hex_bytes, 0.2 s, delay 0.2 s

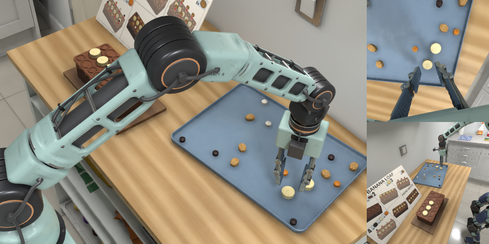R 250 1002 779, 0 100 0, 92 0 -39, 41. Base. Camera 1066, 0 72 69, 100 0 0

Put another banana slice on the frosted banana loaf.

7FC80087C800800800B35800800800
